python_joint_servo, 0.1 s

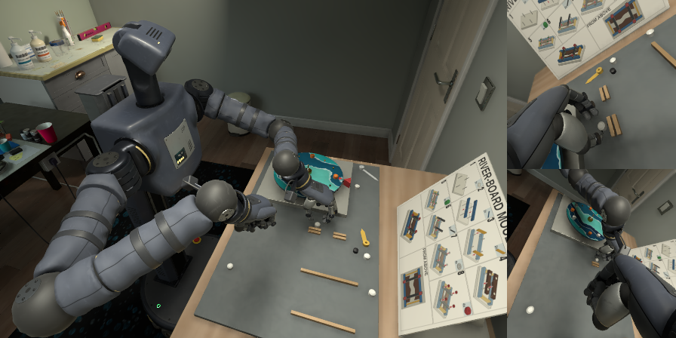R joints 95 70 -76 118 113 -71 -21, 438 -213 185, 0 0 -100, 34 94 0, 0, tips 21 44 80, 17 48 124, 6 44 75, -10 40 66, -23 39 60. L joints 67 10 -68 95 29 -103 76, 576 -17 52, 0 0 -100, -98 -18 0, 25, tips 15 -27 124, 24 -67 125, 6 -67 125, -10 -40 66, -21 -39 60. Torso joints 641. Base. Camera 609 -623 742, -28 72 -64, 95 32 -5
right.servo_j([1.651, 1.229, -1.323, 2.065, 1.975, -1.232, -0.372])
right.gripper.move(0.000)
right.move_thumb(0.021, 0.044, 0.080)
right.move_index(0.017, 0.048, 0.124)
right.move_middle(0.006, 0.044, 0.075)
right.move_ring(-0.010, 0.040, 0.066)
right.move_little(-0.023, 0.039, 0.060)
left.servo_j([1.167, 0.171, -1.184, 1.651, 0.505, -1.794, 1.331])
left.gripper.move(0.025)
left.move_thumb(0.015, -0.027, 0.124)
left.move_index(0.024, -0.067, 0.125)
left.move_middle(0.006, -0.067, 0.125)
left.move_ring(-0.010, -0.040, 0.066)
left.move_little(-0.021, -0.039, 0.060)
torso.move(0.641)
base.move(0.000, 0.000, 0.000)

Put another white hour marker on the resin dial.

right.move_index(0.017, 0.047, 0.124)
right.move_little(-0.022, 0.039, 0.060)
left.servo_j([1.160, 0.174, -1.186, 1.650, 0.501, -1.787, 1.330])
left.move_thumb(0.015, -0.028, 0.124)
left.move_little(-0.022, -0.039, 0.059)
